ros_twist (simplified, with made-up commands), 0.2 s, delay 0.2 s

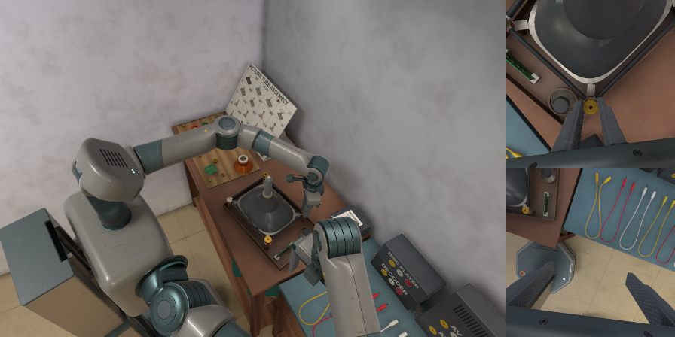R 347 -400 379, 0 0 -100, 0 -100 0, 128. L 658 -124 89, -1 0 -100, 61 80 -1, 26. Base. Camera 54 -508 1144, 42 50 -76, 78 -63 2

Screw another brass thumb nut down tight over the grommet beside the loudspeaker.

right_twist: {linear: {x: 0.000, y: 0.000, z: 0.000}, angular: {x: 0.00, y: 0.00, z: 0.00}}
right_gripper: {position: 0.128}
left_twist: {linear: {x: 0.000, y: 0.001, z: 0.000}, angular: {x: -0.04, y: 0.01, z: 0.11}}
left_gripper: {position: 0.041}
cmd_vel: {linear: {x: 0.000, y: 0.000}, angular: {z: 0.00}}
